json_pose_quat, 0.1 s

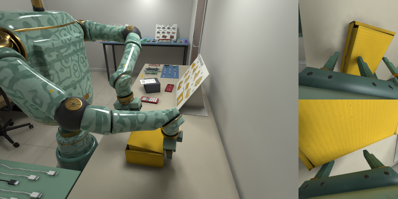R 583 -126 901, 4 36 -93, 1 93 36, 90. L 404 -68 955, 18 0 -98, 98 -1 18, 58. Base. Camera 577 -614 1416, -15 85 -51, 99 17 -1
{"right": {"position": [0.583, -0.126, 0.901], "rotation": [0.019, 0.010, 0.983, 0.181], "gripper": 0.090}, "left": {"position": [0.404, -0.068, 0.955], "rotation": [0.064, 0.709, 0.699, 0.063], "gripper": 0.058}, "base": [0.000, 0.000, 0.000]}

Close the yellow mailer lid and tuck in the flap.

{"left": {"position": [0.404, -0.068, 0.936], "rotation": [0.060, 0.710, 0.699, 0.060]}}
